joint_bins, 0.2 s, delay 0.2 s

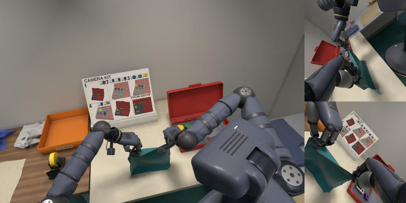R joints 106 20 -99 127 55 -94 104, 458 -13 204, 19 -7 -98, 98 4 19, 0, tips 13 44 124, 21 52 126, 2 47 125, -13 47 122, -28 49 109. L joints 90 53 -82 100 120 -74 -52, 484 163 198, 0 0 -100, 12 99 0, 0, tips 15 -48 121, 22 -58 126, 3 -56 125, -13 -52 122, -28 -53 109. Torso joints 648. Base. Camera -77 249 977, 72 -26 -64, -39 -92 -7

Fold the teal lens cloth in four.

123 131 123 124 118 136 125 0 128 128 128 128 128 128 128 128 128 128 128 128 128 128 128 123 122 127 118 126 130 122 0 128 128 128 128 128 128 128 128 128 128 128 128 128 128 128 128 128 128 128
